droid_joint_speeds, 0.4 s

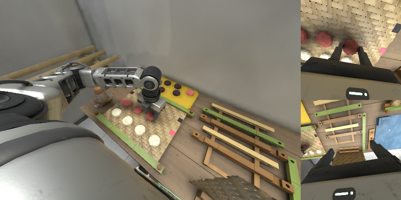R joints -24 133 42 104 -50 90 -141, 383 -264 1097, 0 0 -100, 0 -100 0, 110. L joints 56 51 -69 127 70 -97 65, 335 175 819, 0 0 -100, -10 -99 0, 46. Torso joints 352. Base. Head 31 49. Camera 107 41 1222, 57 34 -75, 52 -85 0

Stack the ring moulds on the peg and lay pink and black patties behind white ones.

[0.00, 0.00, 0.00, 0.00, 0.00, 0.00, 0.00, 0.00, -0.02, 0.02, 0.00, 0.02, -0.01, 0.01, 0.00, 0.59, 0.000, 0.000, 0.000, 0.000, 0.00, 0.00]
